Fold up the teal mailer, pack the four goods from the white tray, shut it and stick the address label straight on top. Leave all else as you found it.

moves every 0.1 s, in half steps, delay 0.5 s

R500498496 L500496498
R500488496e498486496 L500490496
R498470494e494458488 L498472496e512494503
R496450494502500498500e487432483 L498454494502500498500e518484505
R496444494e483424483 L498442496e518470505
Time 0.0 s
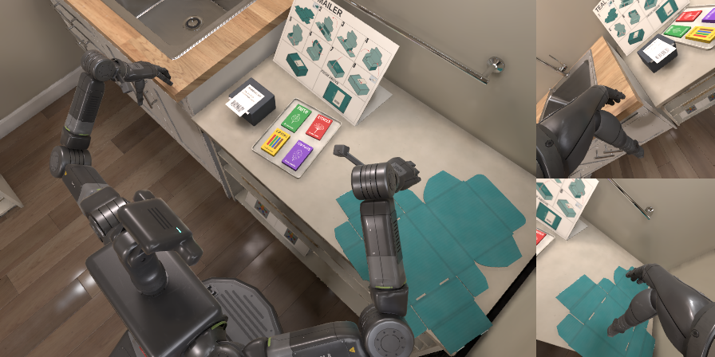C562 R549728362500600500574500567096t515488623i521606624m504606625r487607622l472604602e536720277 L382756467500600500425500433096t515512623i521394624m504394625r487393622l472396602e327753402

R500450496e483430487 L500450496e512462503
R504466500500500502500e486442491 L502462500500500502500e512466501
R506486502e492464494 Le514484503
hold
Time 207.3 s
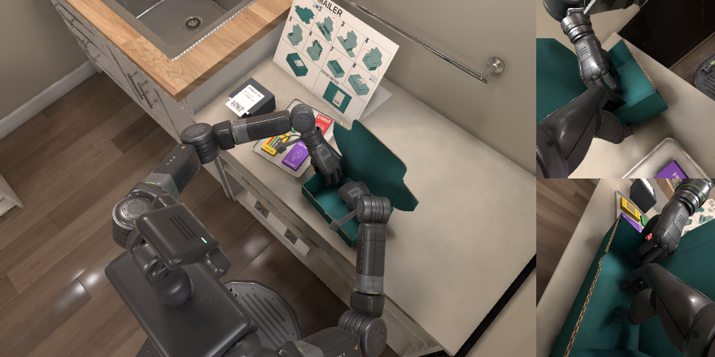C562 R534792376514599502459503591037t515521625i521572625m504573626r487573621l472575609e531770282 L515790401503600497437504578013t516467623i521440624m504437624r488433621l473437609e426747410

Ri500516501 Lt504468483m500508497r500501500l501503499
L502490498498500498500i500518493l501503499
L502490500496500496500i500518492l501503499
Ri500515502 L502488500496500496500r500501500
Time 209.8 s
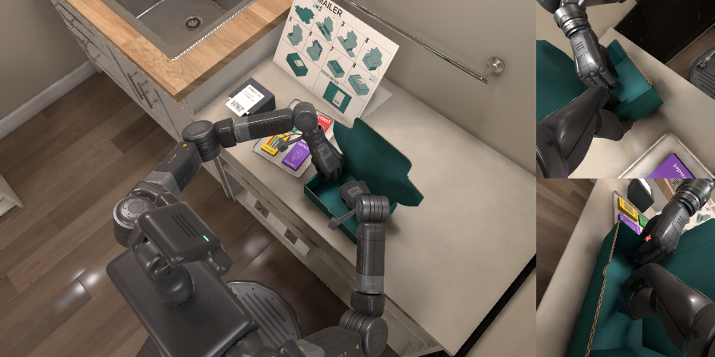C562 R533789376514599504464501593015t515532625i521565626m504559626r487562622l472563609e531770281 L515789402498600502438497578003t515461623i516443625m504443624r488441620l473443609e427745410

R403476526550552502500t500502499m500499499r500497500e421538521 L492498492502498502500
R420496553550552502500t501511496i499494498m500497498e391542537 L492498490t500466481i495518492r500502499l502502499
R443506572546548500500t502524489i499487494m500494496 L492498492500496500500
R468508555532530499500t503528487i499486493m500493496 L494500494
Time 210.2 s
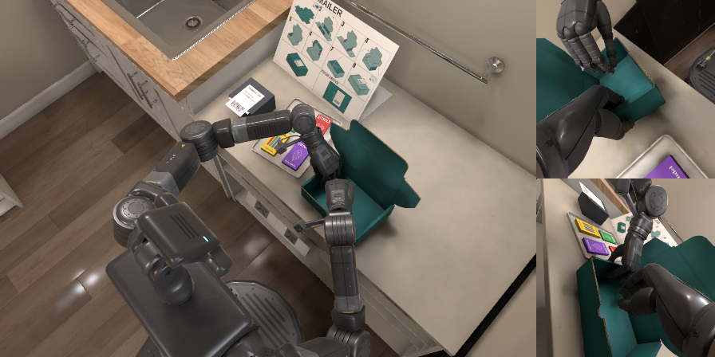C562 R521773376518593532500468595002t515538625i521558626m504552626r487556622l472557609e521781275 L514790401499600503437497577003t519462623i526444625m505444624r488442620l473443609e426746411

R487504525t502517493i499490496m500496498 Lt499466481i494519491r500501500l501500500
R502500502504504500500t501507498i499494498m501498500
R504498496t500498500i499498499m501500500
Rt500498500i500498499
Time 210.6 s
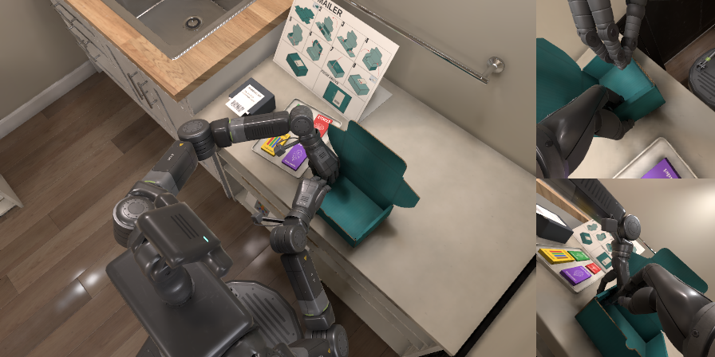C562 R504767382531580552531440574000t515542624i521553626m504550625r487551622l472553609e506789279 L512790399498600503436496576003t518462623i525444626m505444624r488443620l473444609e424745412

hold
hold
Li494520491m500510495r501503499
R500496494 L498498498
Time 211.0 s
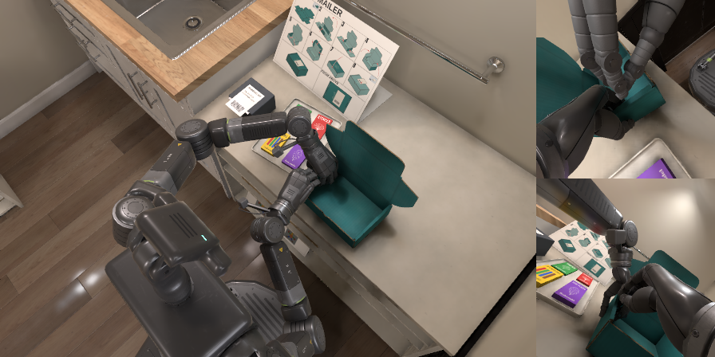C562 R500768390539572558540430560000t515547623i521554626m504549625r487551622l472553609e495791283 L511790399498600502435497576003t518462623i526444625m505444624r488443620l474444609e423746412

R498496492
L498498498i499520491m501511494l499500500
hold
hold
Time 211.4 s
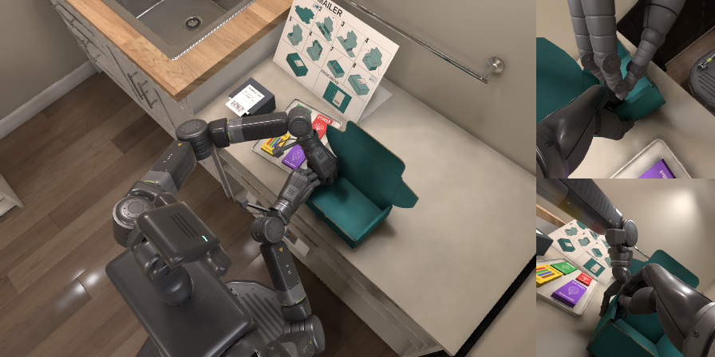C562 R500768390539572558540431560000t515544623i522554626m504549624r487551622l472553609e495791283 L511790399498600502435497576003t518462623i526444625m505444624r488443620l474444609e423746412

R506512498500494500500
R510524496500488500500
R510532496i499497499
R504530496
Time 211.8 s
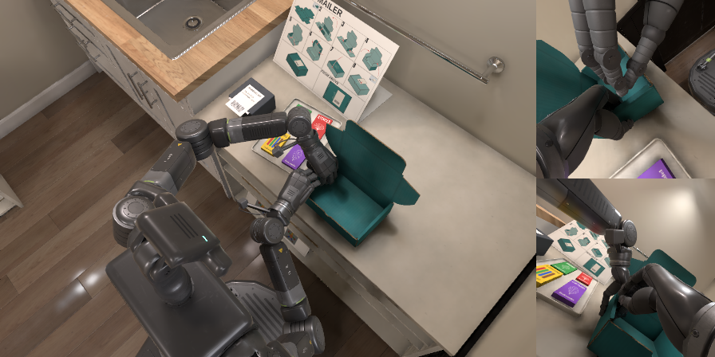C562 R500768389539572558540431560000t515544623i522554626m504549624r487551622l472553609e495791283 L511790399498600502435497576003t514461623i516444625m504444624r488444620l474444609e422746412

R500530498 Lt503467482r500501500l500501500
R498530498t499502499
R500530498
R502534496t501512495i499490496m500496498
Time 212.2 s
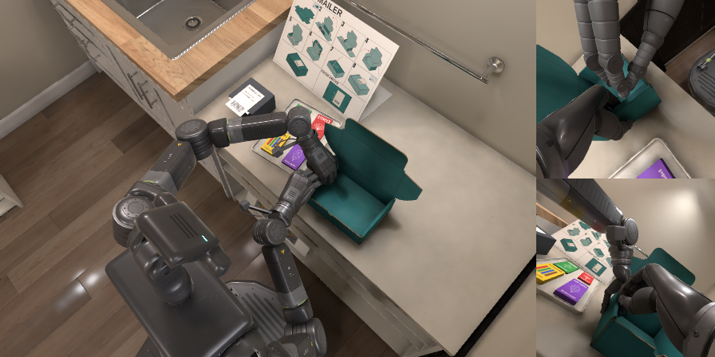C562 R501770389537572559538431561000t515544623i522554626m504549624r487551622l472553609e497791280 L511790399498600502435497576003t514461623i516443625m504444623r488444620l473444609e422746412

R502532498t503524487i499481492m501491496
R502530500t504526485i498479490m501487495r500496500l500496500
Rt503520489i495485493m501487495
Rt502505498i496497499m501489497
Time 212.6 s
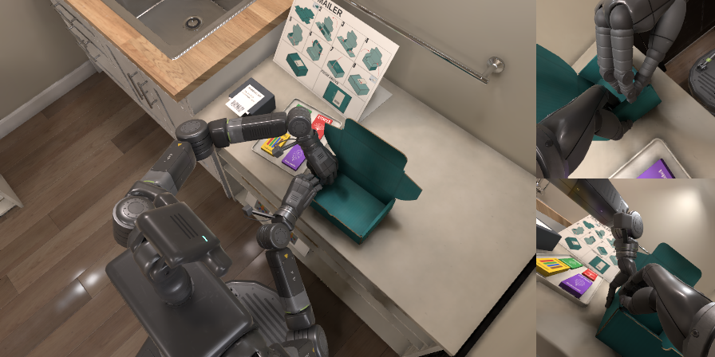C562 R501776389536572560537430562000t515546622i521555626m504550625r487551622l472553609e497793277 L511790399498600502435497576003t514461623i516443625m504444623r488444620l473445609e422746412

R506528500494500502500t503497502i498499500m502491497
Rt503493505i499500500m502492498
Rt503488506i500502500m502493498
R506526502t503487507i500502501m501494499
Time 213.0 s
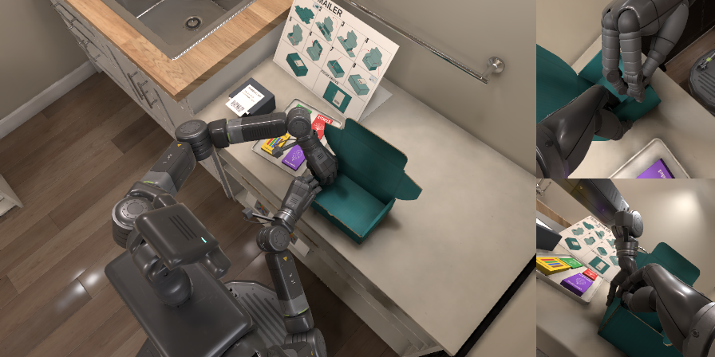C562 R501777389536570561536429560000t515560617i524545622m503553625r487550622l472552609e496793275 L511790399498600502435497576003t514461623i516443625m504444624r488444621l473445609e423746412

Rt502487506 Lt503471486i504519492r499501500
Rt501484508i500504501 Lt502479491i504515494m500508495r499500500
Ri501504500m501495499 Lt500486495i501511496m500507496
Rt500484507i501504499 L498496496t499489496i497507497m500505497r500499501
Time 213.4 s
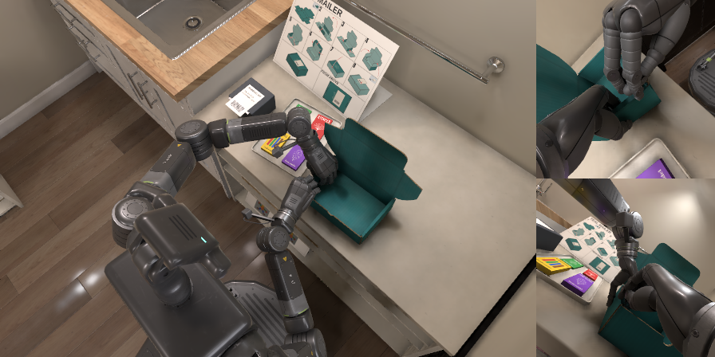C562 R501777389536570561535429560000t513561616i521548623m503553626r487547622l472549609e496793275 L511790399498600502435497576003t513461623i516443625m504444624r488444621l473445609e423746412

Rt500484507 Lt500492498i499506498m501503499r501500500
R506526502i501504501 Lt501493498m501502499l500499500
Rt499483507 Lt501494498i500506498r500501500
Ri502504502 Lt502495498i499505498m500501499r499499500
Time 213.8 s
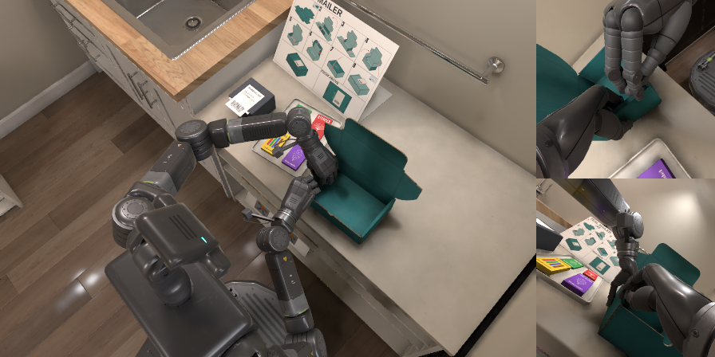C562 R501777389536570561535429561000t513560617i522549623m503552626r487547622l472549609e496793275 L511790399498600503434497575004t514462623i523443626m504444623r487444621l473445609e423746412

Rt498483506 Lt502495499m500501500
Ri502504502 Lr500500501l500499500
Lt502495499i500504499r500499500
Rt497484505 Lm500501500r500501500
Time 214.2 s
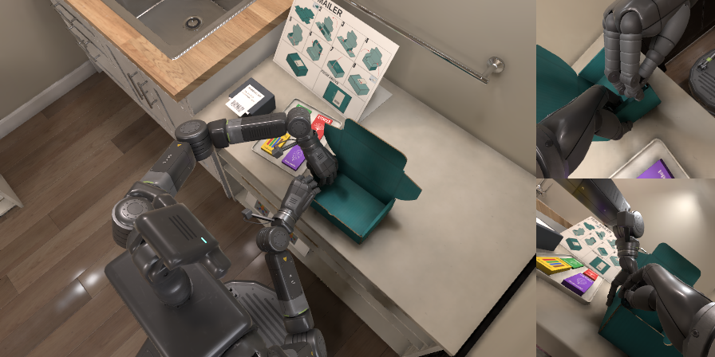C562 R501777389536570561535429561000t514560618i523549622m503552626r487547622l472549609e496793275 L511790399498600503434497575006t513463624i522442626m504443624r488444621l473444609e422746412

R506514502e508498502 Lt503496499
R506496502i501504502e510494510 Ll500499500
R506478502t496486505i502504502e511492518
R504460502e507490522
R500446498i502504502m500500499r500504500l500504500e507488526
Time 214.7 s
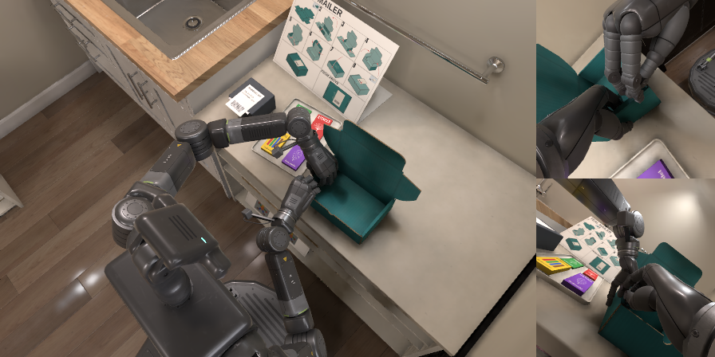C562 R501777389536570561535429561000t514558618i524550623m503552626r487547622l472549609e496793275 L511790399498600503435497576006t514464624i521442626m504443624r487443621l473443609e422746412

R498444496e507488528 Ll500499500
R498456496 Lt501495499i500505499
R500476498
Rt495488504i501503501
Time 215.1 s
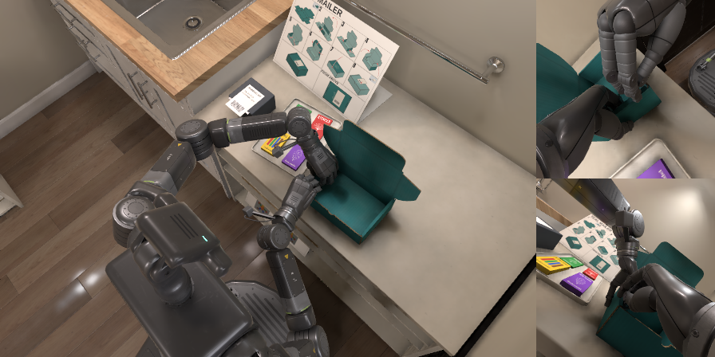C562 R502775389536572560536431562000t514556618i524550623m503549626r487547622l472549609e498792277 L511790399498600502435497576006t515464624i521442626m504443624r487444621l473442609e422746412

hold
hold
R526484463494502504500t495488504i502503502 Lt501496499i499503499
R555470428486502511500t495481505i502508502m499508501r500507501l499506501e547490476 Lt500499500i500501500
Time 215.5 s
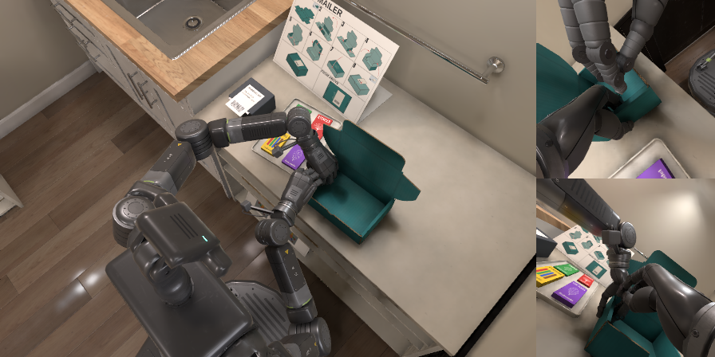C562 R501766389535572559537431562000t514555619i525551624m503549625r487551622l472553609e499790282 L511790399498600502435497576006t515464624i522442626m504443624r487444621l473441609e422746412

R578464407481504513500t495470505i502516502m499516502r500515501l499514501e595470468 Lt500501500i500499500m500499500r500499500l500499500
R584468410479504513500t495466503i500519500m499525502r500518500l500517500e623448465 L500492498t500501500i500499500m500498500r500498500l500498500
R595472416477504513500t499479501i499515500m501513500r501511499l501516499e616444459 L500464498t500502500i500498500m500497500r500497500l500497500
R599478422477504515500t501490500i498508499m501510499r500510499e588452454 L500430498t500502500i500497500m500497500r500497500l500497500
R601482424477504515500t502498500m501504499l501506500e568460449 L500406498t500506499i500493499m500494500r500493500l500494500
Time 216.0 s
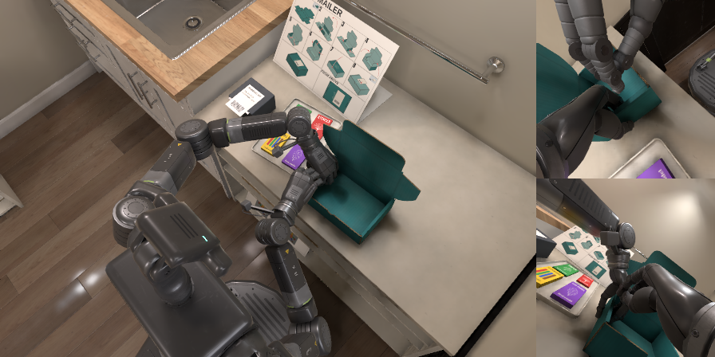C562 R502765388535573559537432563000t514554619i526553625m503549625r487551622l472553609e500790281 L511790399498600502435497576006t515464624i522442626m504443624r487444621l473441609e422746412

R601484424479504513500t502500500i497500499e560462445 L494404502t500510500i500489499m500489501r500490500l500490500
R599486422479504513500t502500501i497500500l500501500e554460442 L471420521500500498500t500515500i500486499m500484501r500487500l499485500
R597488420479504513500t502500501i497500500 L444436546502500496500t500517500i500484500m500483501r500484500l500486500
R593486418479504515500t502501500 L427450565502496494500t500518500i500484500m500482500r500486501l500482500
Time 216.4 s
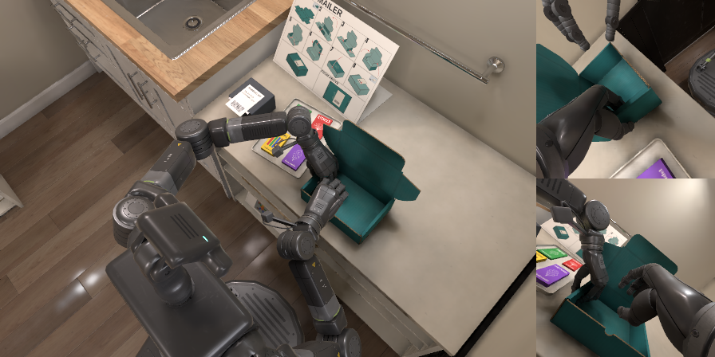C562 R518760370530583548544444570036t510520623i527573627m502570626r488569622l472571610e519783274 L511788399498600502435497576010t515466625i522440627m504441624r487442621l473439609e422745412

R591484416477504515500i499499500 L421460571502492494500t500514500i499486500m500486500r500485500l501485499
R586482412479502515500t501501500 L423476577500488496500m500493500r500489500
R580482415479502513500 L427492583498486496500i500497500
R554488440486502509500i499500500 L438512587498484498500
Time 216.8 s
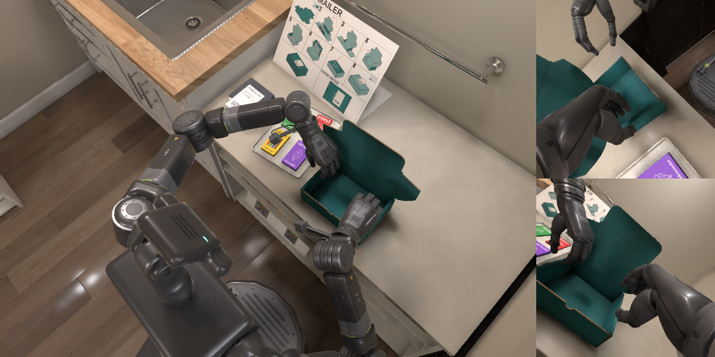C562 R537757355522591534551459576042t512518624i524575626m503574625r487575621l473577609e531775263 L510771400499600503435497576032t515476625i522429626m504429625r487431621l472428609e422738415

R523492473t501500500 L448528590498482500500t500501500
L462542594498482502500e482502501
L472546595496482502500e502498502
L482536601496484504500
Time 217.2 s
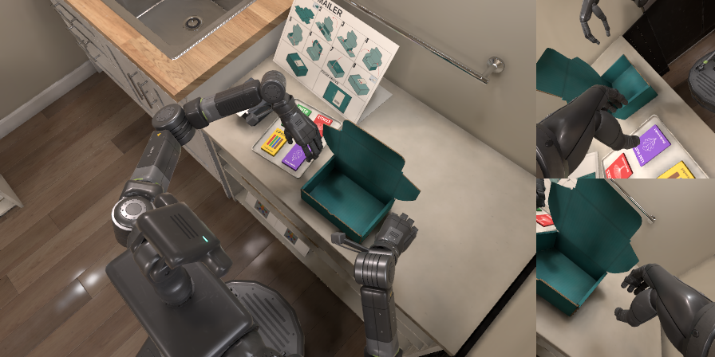C562 R554755339514597521555475580040t514519624i522575626m503574625r487575621l472577609e538767252 L496764414503600504431499573069t515495625i521411626m504410626r487412622l473408608e408735418

L488522597498484504500
L493510564500490504500
hold
hold
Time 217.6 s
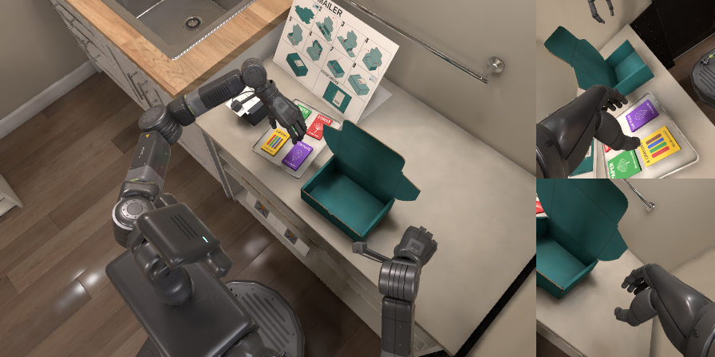C562 R561754331510598515557482580040t515519624i521575626m503574625r487575621l472577609e541764247 L485770433502600502423501563071t515497625i521410626m504410626r487410622l473408608e399735419

hold
hold
B504503498
B514509492
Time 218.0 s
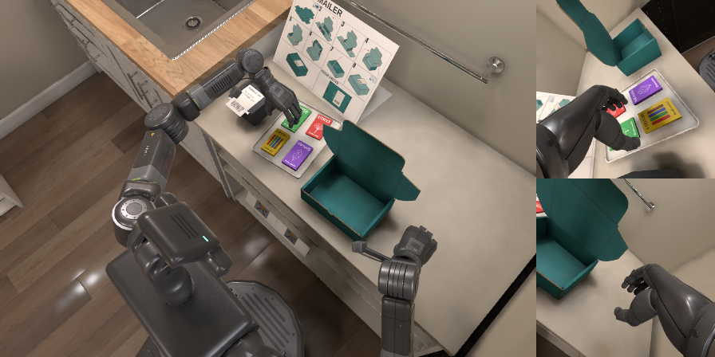C562 R561754331510598515557482580040t515519624i521575626m503574625r487575621l472577609e541764247 L483774449500600500418501557071t515497625i521410626m504410626r487410622l473408608e405734419

B526516486
B531520483
B528518485
B516510491
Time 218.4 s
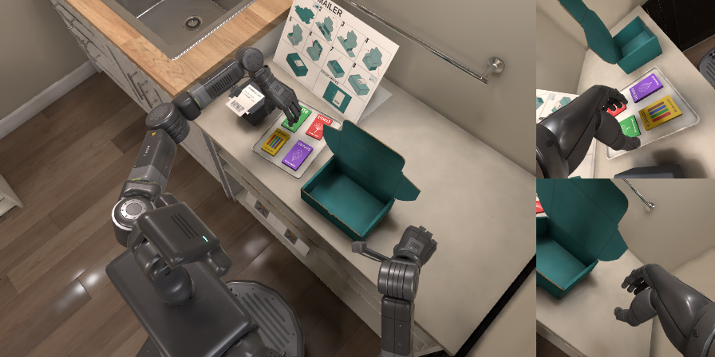C562 R560754331510598515557482580040t515519624i521575626m503574625r487575621l472577609e541764247 L483774449500600500418500557071t515497625i521410626m504410626r487410622l473408608e406734419

hold
hold
hold
hold
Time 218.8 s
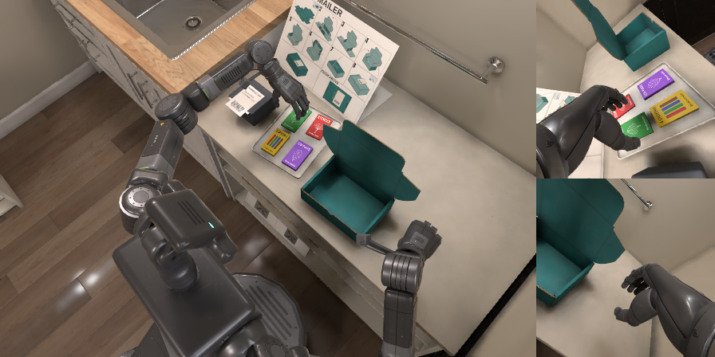C562 R565754336511598514560482578040t515519624i521575626m503574625r487575621l472577609e542764253 L491774457500600501419500559071t515497625i521410626m504410626r487410622l473408608e413734429

hold
hold
hold
hold
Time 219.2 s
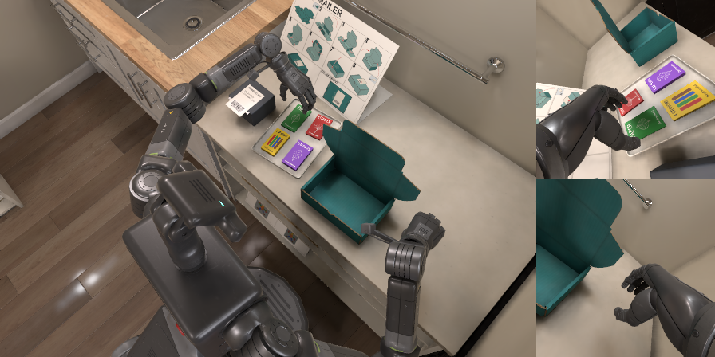C562 R566753339511598514561482577040t515519624i521575626m503574625r487575621l472577609e543764255 L495773460500600501420500561071t515497625i521410626m504410626r487410622l473408608e415734434

hold
hold
hold
L502524498i500499500r500502500l500502501
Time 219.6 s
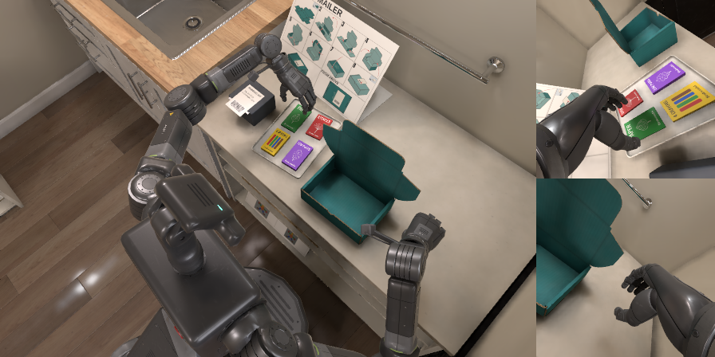C562 R567754340511598514561483578040t515519624i521575626m503574625r487575621l472577609e543764256 L495775461500600500420500560071t515497625i521410626m504410626r487410622l473408608e416734434

L502548496t500494500i500502500m500502499
L502568496t500499500i500501500m500501500r500501500
L502564498t500494500i500503500m500502500
L500552498t500501500i500501500m500500501
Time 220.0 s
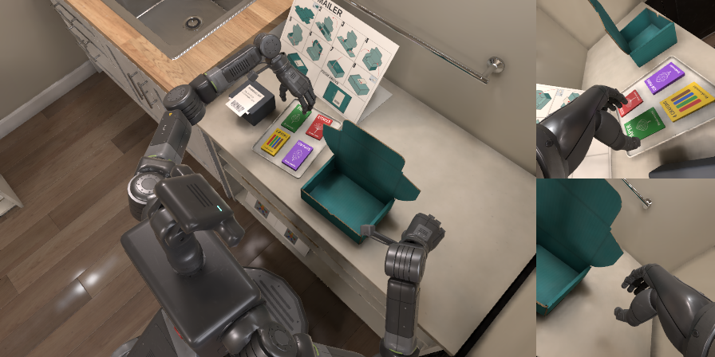C562 R567754339511598514561482577040t515519624i521575626m503574625r487575621l472577609e543764256 L495774461500600500420500560071t515497625i521410626m504410626r487410622l473408608e416734434

L498538498m500500499
L498528498i500499500m500499500
L500524496
L500516498
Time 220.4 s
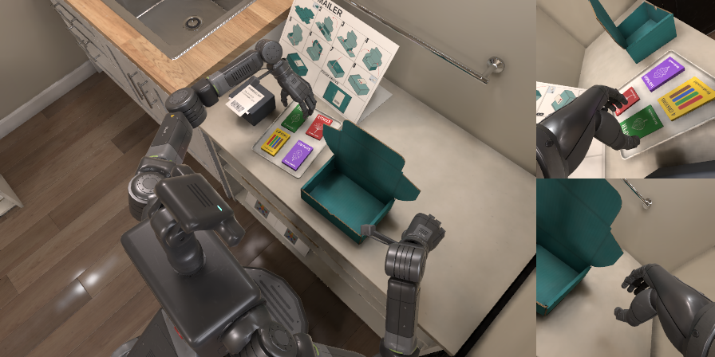C562 R567754339511598514561482577040t515519624i521575626m503574625r487575621l472577609e543764256 L496782460500600500420500560067t515493625i521411626m504412625r487411622l473410609e416737433

hold
hold
Lm500501500
hold
